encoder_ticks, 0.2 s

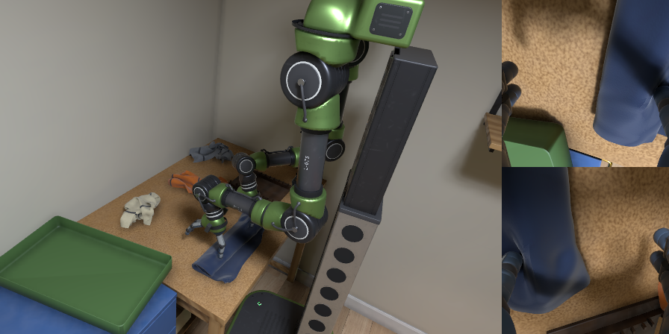R joints -39 -13 99 18 -102 48, 299 -35 67, 28 -3 -96, 95 -13 28, 124, tips 0 -71 146, 12 70 147, -12 70 147. L joints -13 -15 99 2 -108 5, 342 163 60, 28 -4 -96, -95 14 -28, 126, tips 0 75 144, 12 -69 146, -12 -70 146. Torso joints 797. Base. Camera -36 956 939, 25 -81 -52, -92 -37 13
1602,1901,3169,2251,892,2596,124,0,-71,146,12,70,147,-12,70,147,1905,1874,3177,2067,825,2102,126,0,75,144,12,-69,146,-12,-70,146,797,0,0,2048

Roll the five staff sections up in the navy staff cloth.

1616,1912,3154,2235,901,2581,122,0,-68,147,12,70,147,-12,70,147,1906,1891,3162,2066,835,2101,114,0,70,146,12,-70,146,-12,-70,146,796,0,0,2048
